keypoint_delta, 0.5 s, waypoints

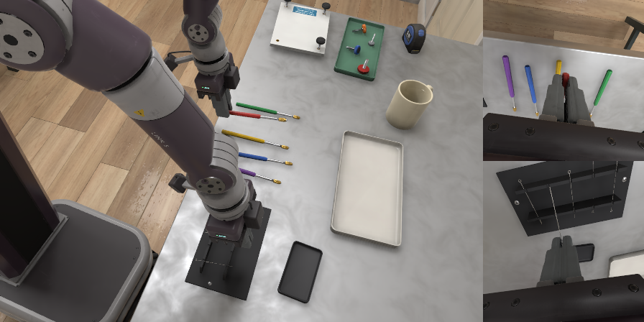R 54 668 319, 25 97 -1, 27 -6 96, 2. L 14 690 638, 22 98 -3, 31 -4 95, 8. Camera 762, 6 81 59, 100 -8 0

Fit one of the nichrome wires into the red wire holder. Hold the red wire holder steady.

R444411512610441510605436501 L383472404554460392551450412
